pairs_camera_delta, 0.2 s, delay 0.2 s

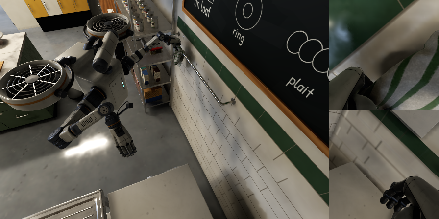R -168 185 811, 10 71 70, 56 54 -63, 47, tips 15 15 124, 21 78 125, 4 78 126, -13 78 122, -28 80 109. L 127 -555 1521, 31 48 82, -88 46 7, 0, tips 15 -37 125, 21 -50 125, 2 -48 125, -13 -47 122, -27 -48 108. Camera 2082, 0 -60 -80

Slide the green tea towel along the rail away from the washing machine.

R: position x=+0 y=+0 z=+0 grip=+1 thumb thumb_x=+0 thumb_y=+0 thumb_z=+0 index index_x=+0 index_y=+0 index_z=+0 middle middle_x=+0 middle_y=+0 middle_z=+0 ring ring_x=+0 ring_y=-1 ring_z=+0 little little_x=+0 little_y=+0 little_z=+0 | L: position x=+0 y=+0 z=+0 rotation rx=+0.0 ry=+0.1 rz=-0.1 grip=+1 thumb thumb_x=+5 thumb_y=-39 thumb_z=-20 index index_x=-3 index_y=+21 index_z=-10 middle middle_x=+2 middle_y=+9 middle_z=-6 ring ring_x=+0 ring_y=+0 ring_z=+0 little little_x=-1 little_y=+0 little_z=+0
